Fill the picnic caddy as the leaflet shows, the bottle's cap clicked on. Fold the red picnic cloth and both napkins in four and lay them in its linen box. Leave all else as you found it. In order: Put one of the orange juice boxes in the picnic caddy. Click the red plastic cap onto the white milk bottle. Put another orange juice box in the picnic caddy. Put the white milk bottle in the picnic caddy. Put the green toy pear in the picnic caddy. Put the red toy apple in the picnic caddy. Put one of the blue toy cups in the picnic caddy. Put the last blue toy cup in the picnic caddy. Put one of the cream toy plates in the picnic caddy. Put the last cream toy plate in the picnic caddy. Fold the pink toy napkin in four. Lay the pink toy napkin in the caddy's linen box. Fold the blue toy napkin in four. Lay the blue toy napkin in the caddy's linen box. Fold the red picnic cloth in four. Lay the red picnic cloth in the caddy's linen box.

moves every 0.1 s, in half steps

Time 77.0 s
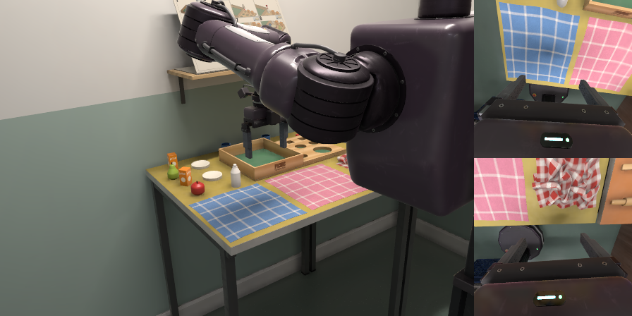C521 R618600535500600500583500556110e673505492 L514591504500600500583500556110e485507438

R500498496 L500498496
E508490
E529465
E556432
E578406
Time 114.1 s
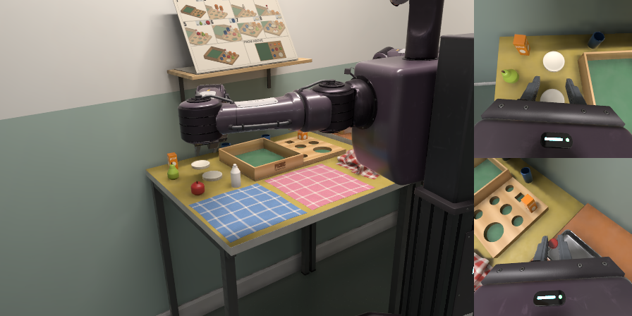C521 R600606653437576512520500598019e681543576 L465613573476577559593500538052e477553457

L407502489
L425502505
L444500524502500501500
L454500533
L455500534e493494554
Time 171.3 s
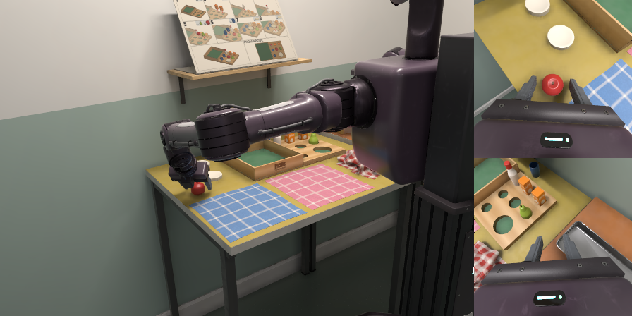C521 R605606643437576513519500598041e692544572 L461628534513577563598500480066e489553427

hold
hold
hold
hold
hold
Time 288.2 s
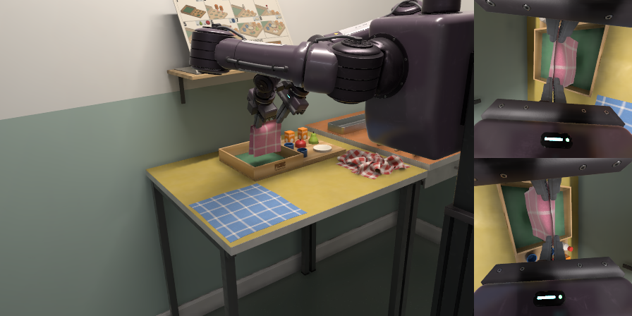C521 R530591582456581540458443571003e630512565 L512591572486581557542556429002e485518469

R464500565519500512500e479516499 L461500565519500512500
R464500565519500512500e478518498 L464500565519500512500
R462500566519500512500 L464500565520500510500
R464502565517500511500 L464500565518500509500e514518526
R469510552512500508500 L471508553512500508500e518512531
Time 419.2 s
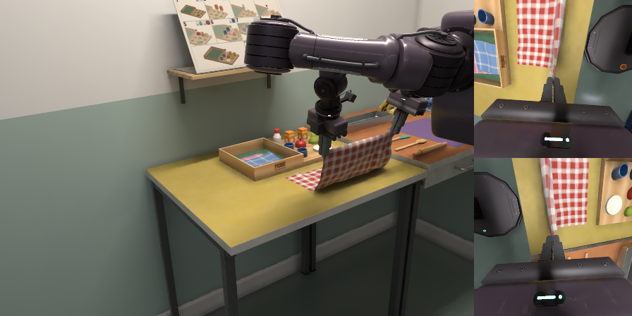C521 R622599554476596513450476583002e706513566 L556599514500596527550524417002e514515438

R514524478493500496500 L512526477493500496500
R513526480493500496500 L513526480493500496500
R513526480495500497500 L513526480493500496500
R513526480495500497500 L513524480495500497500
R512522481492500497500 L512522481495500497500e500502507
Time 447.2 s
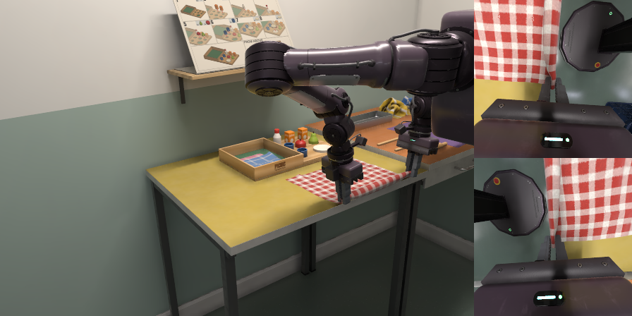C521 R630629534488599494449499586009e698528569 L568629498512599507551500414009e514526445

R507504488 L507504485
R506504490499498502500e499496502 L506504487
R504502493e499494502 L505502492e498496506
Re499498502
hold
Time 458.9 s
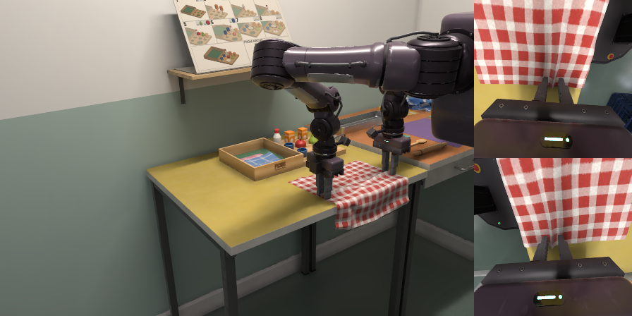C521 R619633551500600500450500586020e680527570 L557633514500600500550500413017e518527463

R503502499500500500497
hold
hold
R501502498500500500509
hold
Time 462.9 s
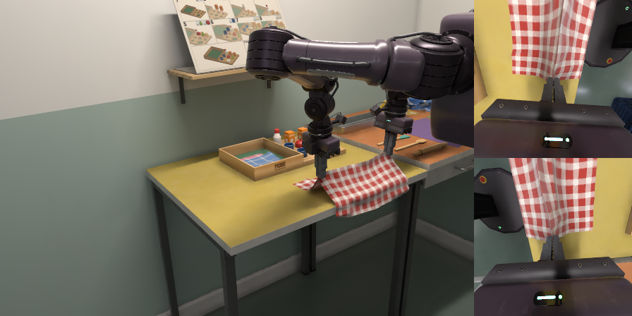C521 R618617553491600499450496586002e690519570 L555617517505600508550504413002e515520453

R500468504501500506500 L498468503505500496500
R500468504501500506500 L498468503
R499468502 L501468503503500499500
R500470500501500503500e505482496 L502470501503500499500
R499470502 L500470500503500499500
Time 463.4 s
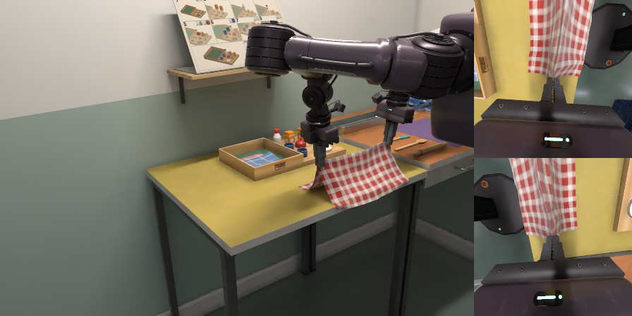C521 R617608554487599500450493586002e694515569 L554608518507599511550506414002e515518449

R500468500501500503500 L499468502504500500500
R502468501501500503500 L499468502504500500500e503482492
R502470501502500504500 L502468501503500499500e501482491
R500470500 L503470499
R502472497501500503500 L502474497501500498500
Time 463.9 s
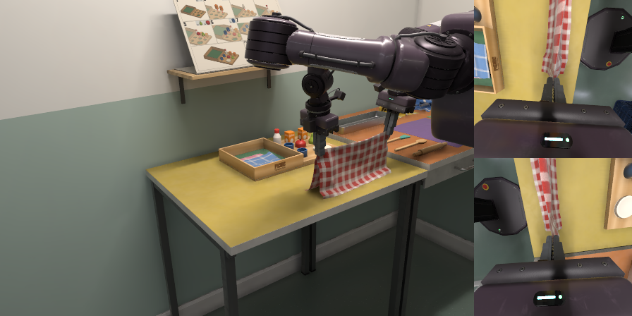C521 R617599555484599501450491586002e698512567 L554600518508599514550508414002e515514445

R505476492 L505476492
R507480488 L506478490
R507480488 L507480488
R506480490 L507480488
R506480490 L506480490
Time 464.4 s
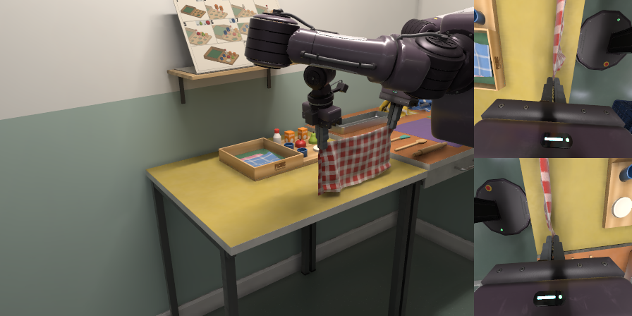C521 R618594552483599501450491586002e700510566 L556594516508599514550509414002e515513442

R504488493 L504488493
R504496498
L501498498
hold
hold
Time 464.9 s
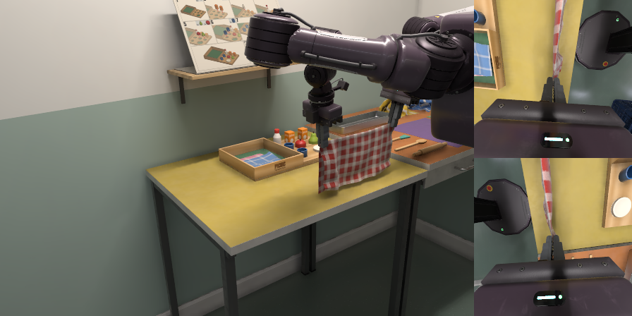C521 R619593552483599501450491586002e701509566 L556593515508599514550508414002e515512442

hold
hold
hold
hold
hold
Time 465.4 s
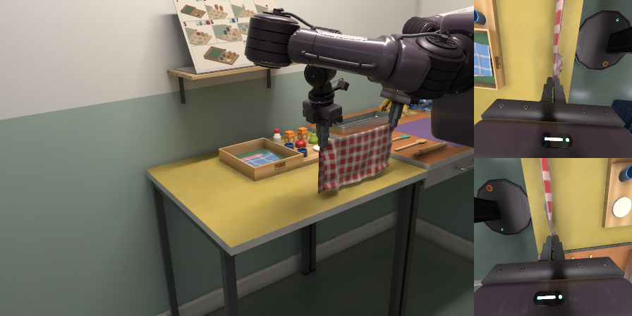C521 R619593552483599501450491586002e701509566 L556593515508599514550508414002e515512442

hold
hold
hold
hold
hold
hold
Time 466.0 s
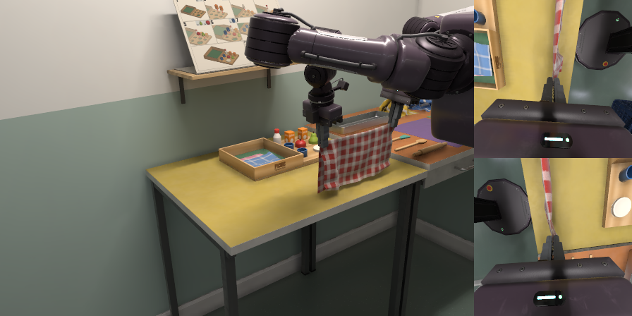C521 R619593552483599501450491586002e701509566 L556593515508599514550508414002e515512442

hold
hold
R504504493504500493500e474484500 L505504496497500508500
R506508490507500485500e454474502 L507508493493498515500e510476540
R505508489508502484500e448478500 L506510490492498516500e513468546
R505510492509502486500 L505510489490498515500e513474544
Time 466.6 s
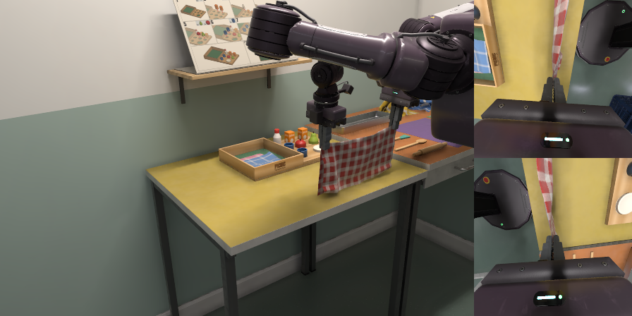C521 R619594551490599504450492586002e693505566 L556594514501599511550509414002e517508448

R502510497505500492500 L504510493e512482534
R500512500500500496500 L502512501496500502500e508488521
R502514501499500497500 L499512502497500501500e508490517
R501514503499500497500 L499512502497500501500e506492516
R499512502498500496500 L499512502497500501500
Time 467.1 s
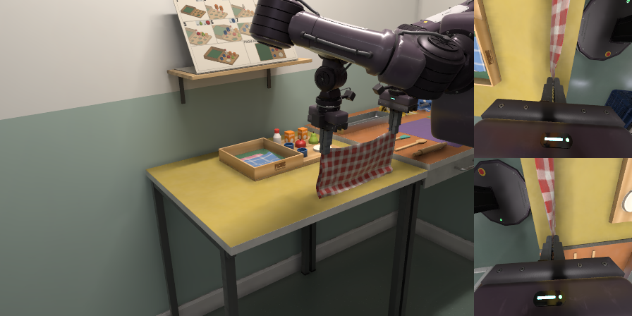C521 R619598551498600507450493586002e687505567 L556598514496600505550507414002e519504454

R498512503 L500512504497500501500
R494508510498500499500 L495508511498500499500
R490504520497500498500 L491504518497500498500
R488504523 L490504520
R488504523498500499500 L489504521498498499500
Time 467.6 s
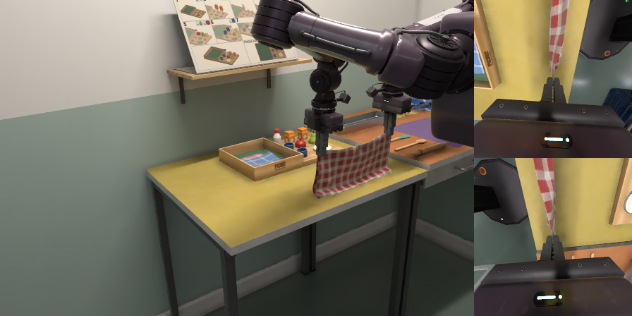C521 R617601555500600504450497586002e684507567 L554601518497600502550504414002e520505458

R489504521497498501500 L489502521498498499500
R489502521497498501500 L489502521498500499500
R488502523497500498500 L489504521497500498500
R488504523 L487504520
R489510521497500498500 L488508519497498498500
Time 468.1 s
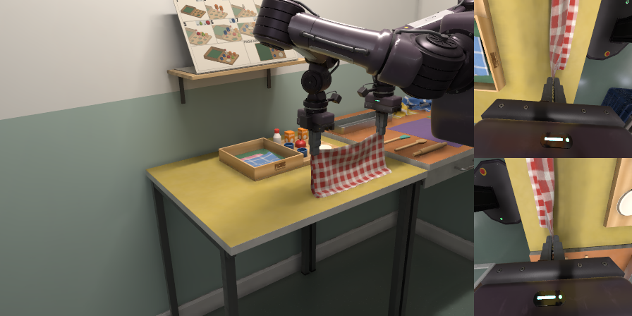C521 R613602561501600501449500586002e681508568 L551602524498600500551500414002e521506463

R490514520 L488514519
R490516520497500498500 L490518520497500498500
R490518520 L490516520e512504529
R490518520497500498500 L490516520496500500500
R490516520497500498500 L490516520497500498500
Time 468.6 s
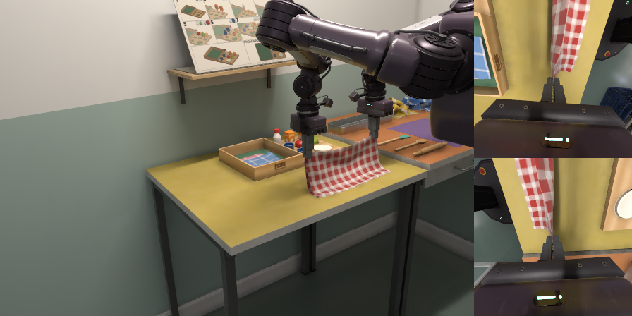C521 R610607567504600497449504586002e676511568 L547607530500600496551496414002e523508469

R488516519497500498500 L491518518497500498500e507520526
R489518517497500498500 L488518519497500498500e507522526
R489520517497500498500 L489520517497500498500
R491522518497500498500 L491520518497500498500
R491522518497500498500 L491522518497500498500
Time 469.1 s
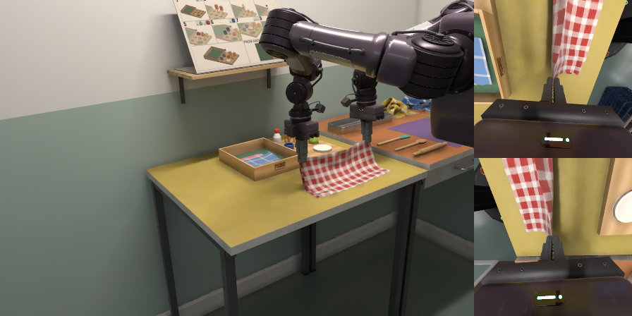C521 R606612572506600494449508586002e670515568 L544612535503600492551492414002e525512475

R491522518494500498500 L491522518495500497500
R492524516494500498500e462514493 L492524516495500497500
R491522518497500498500e465510492 L489524517496500500500
R491520518497500498500e465518492 L489522517497500498500
R492522516495500497500 L492520516497500498500
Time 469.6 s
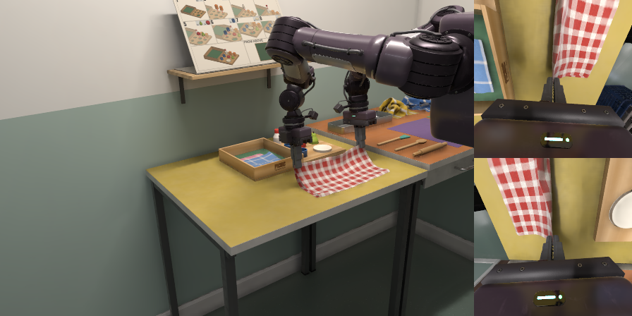C521 R603619578508599489449514585002e662518566 L541620541506599487551486415002e530517483

R493522515497500498500 L493520515497500498500
R493518512497500501500 L494518513497500498500
R496518510496500500500 L496518510498500496500
R496518510496500500500 L496518510498500496500
R495518508496500500500 L495518508498500496500
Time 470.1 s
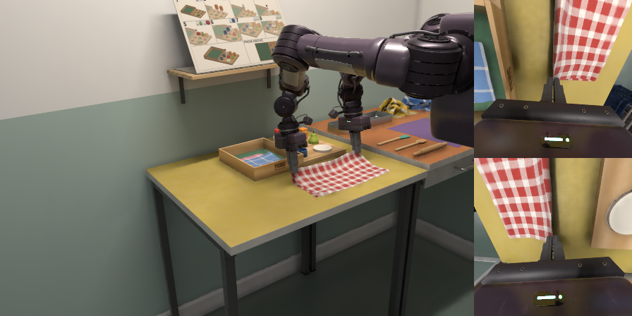C521 R601625582510598484449519584002e656523564 L539626545509598484550482416002e534522489

R496516510497500498500 L495516508497500498500
R498514506497500498500 L496514507497500498500
R498510503 L498510506
R500510504498500499500 L499510502498500499500
R499510502 L499508502
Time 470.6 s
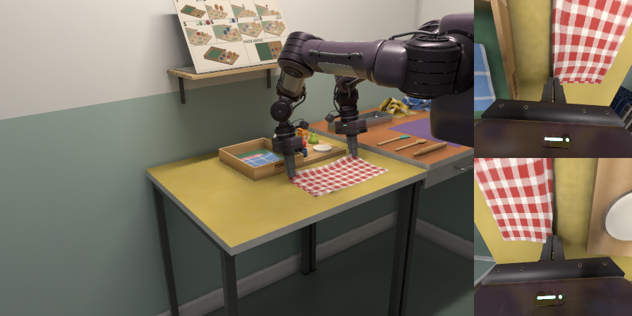C521 R599629585511598481450522584002e650528562 L537630547511598481550478416002e538526493

R500504500
L501500498
hold
hold
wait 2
R505500496
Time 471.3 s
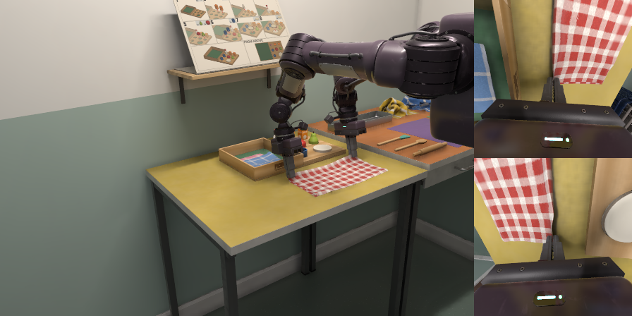C521 R599630585511598481450522584002e649529561 L537630548511598481550478416002e538527494

L503498495
hold
R505498496
hold
hold
hold
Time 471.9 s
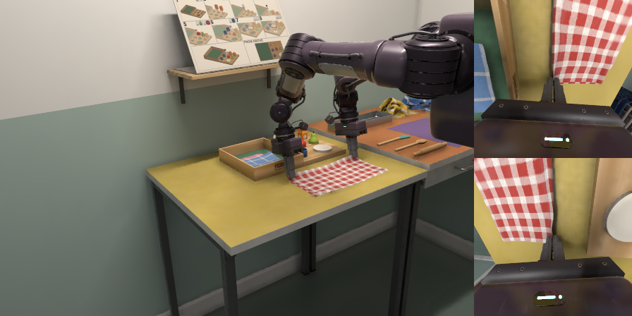C521 R600630585511598481450522584002e650528562 L537630548511598481550478416002e538527494

R503500499503500502511 L499500497503500502511
R502500501508500505523 L501500498508500505523
R502498501514500509500 L500500500514500509500
R501498503515500510500 L498498503515500510500
R497500505515500510500 L496498507515500510500
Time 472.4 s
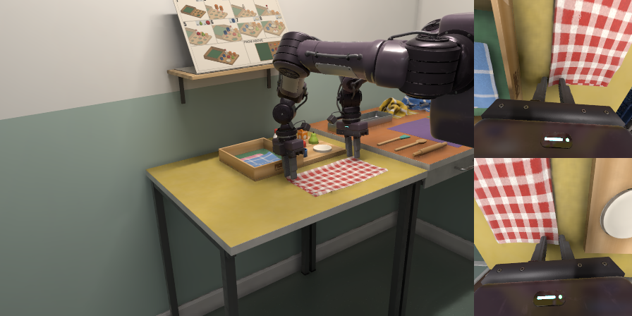C521 R599630586507599489449513585025e656526565 L537631548507599489550487415023e533525489

R495502508515500510500 L495502508516500508500
R494500510512500507500 L495502511513498506500
R494498513508502505500 L494498513508500505500
R493498515508500505500 L494498513508500505500
R495496511508500505500 L494496510508500505500
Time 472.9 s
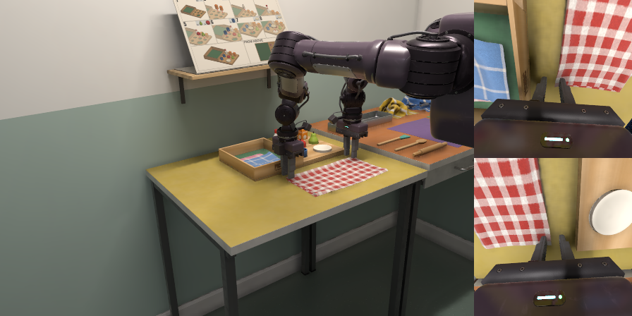C521 R597631589499600501449499586025e660526566 L535631552499600501551501414025e530524486

R497486505 L497486505505500503500
R499476502503500502500 L499474502
R502470501 L500470500502500501500
R504470498502500501500 L502468497502500501500e501480498
R506466490 L506466490502500501500
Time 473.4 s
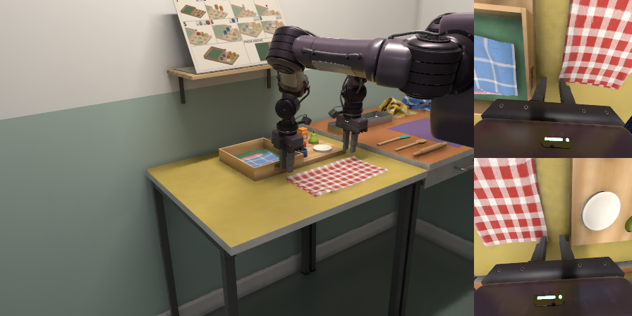C521 R596625591497600504449495586025e663522567 L534625553497600504551505414025e529521484

R511462483 L510462485
R512460481 L512460481
R511462483 L512460481
R507476488 L507476488
hold
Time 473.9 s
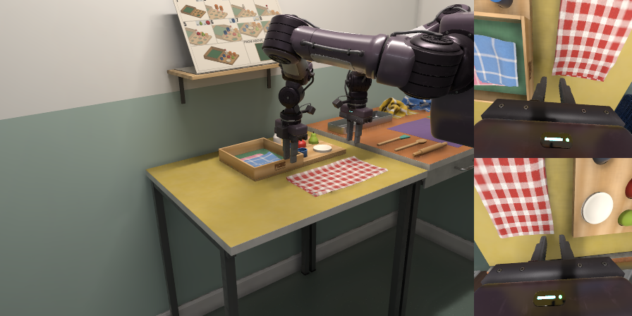C521 R599616587497600505449494586025e668517567 L536616549497600505551506414025e527515479

hold
hold
hold
L502496497
hold
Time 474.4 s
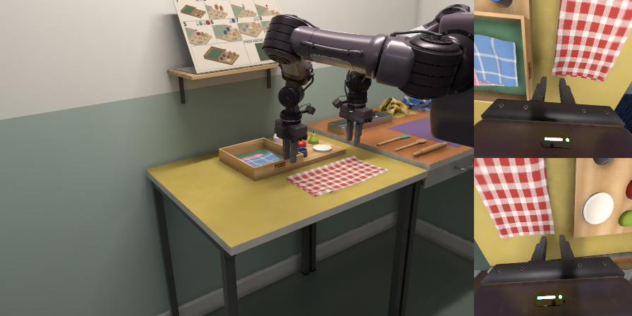C521 R599616587497600504449495586025e667517567 L536616549497600505551505414025e527515479

R501496498 L502496497
R501498498
hold
hold
hold
R505498482501486498504 L508496503500514500504
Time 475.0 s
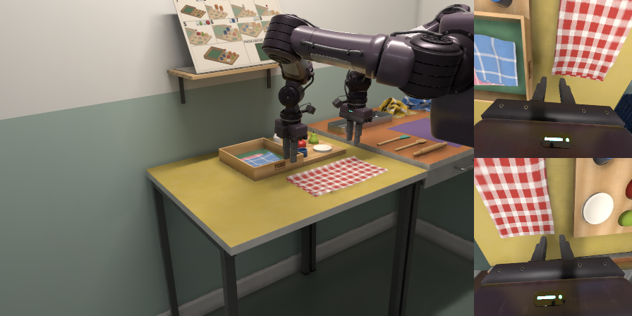C521 R599616587497600504449495586025e667517567 L536616549497600505551505414025e527515479

R505496465502474497507e493486496 L515496507498526499507
R506496461502470497500 L517496506497530498500
R507496459500470496511 L516496505498532499511
R507496459500470496500 L517496506499532497500
R507496462502468497503 L517498506499532497503
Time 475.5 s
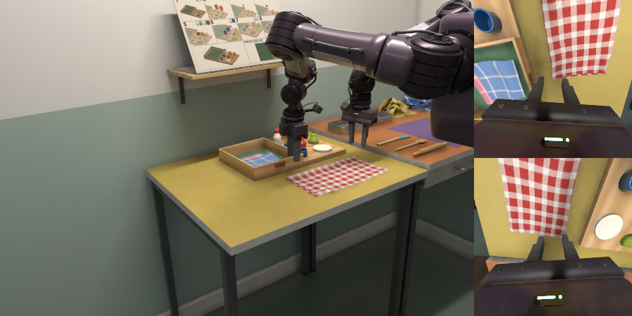C521 R600615577500600505427496568036e667513567 L540615551500600503525503403036e529514482

R507498462499468497500 L515498507498532499500
R506498461499470497503 L516496505498530499503e519492522
R506496461500470496500 L516496505497530498500
R506496461500470496500 L517496506497532498500
R506498461502470497500 L517496506499532497500
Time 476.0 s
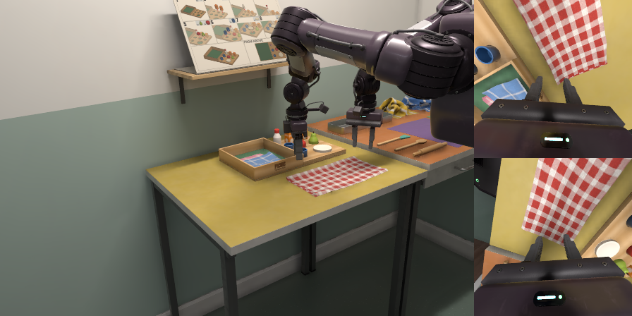C521 R601615566501600506410499544042e666510566 L544615553503600500495500400042e533511486

R506498461502470497500e485486493 L516496508499530497500e510512514
R499498461502470497500 L519498507498530499500e513512517
R490500463503470499500 L522502509500530500500e519504522
R487500464504470500500 L523500512500530500500e521504523
R486500465506470502500 L526500512500530500500e523504524
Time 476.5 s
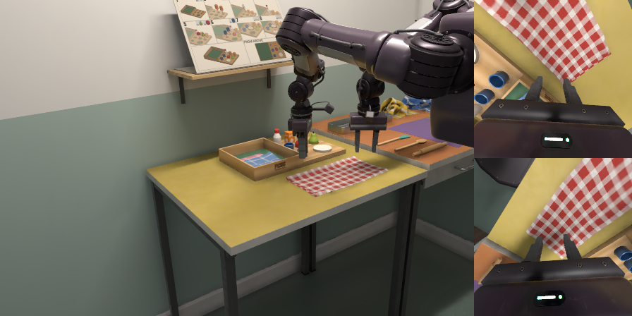C521 R600615556501600509401500516042e661507563 L549615557504600499465500406042e537512490

R486500463506468502500 L527500510500528500500e524500522
R487500464506470499500 L524500511500528500500
R487500464506470499500 L523500512501530498500
R486502465504470500500 L524502511499530497500
R486502465506470502500 L524502511500528500500e519514519
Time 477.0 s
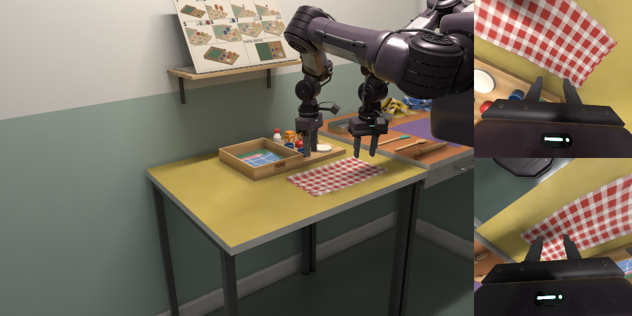C521 R596615546497599515401499486042e655506560 L556615560504600497440500420042e542512495

R486502465506470502500 L526500512500528500500e520516520
R482502472504474500500 L529502511498528499500
R478504479503478499500 L529506511498524499500
R476506485502478501500 L530506509500522500500
R475506487503478502500 L531506510500524500500
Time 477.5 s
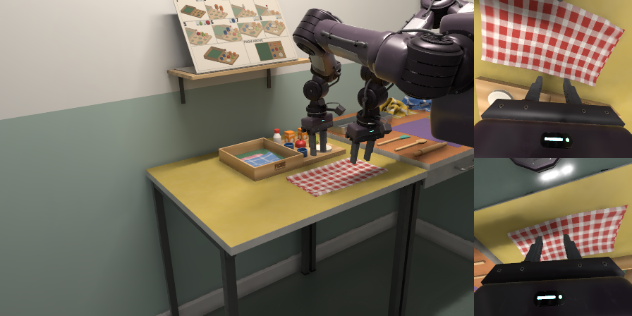C521 R591616540493598517407500464042e648506556 L562617563504600495424500435042e548514500

R475506487503480502500 L530506512498524499500
R478504486502480501500 L527504510498522499500
R486502491502488501500 L516502505
L507500500500504500500
hold
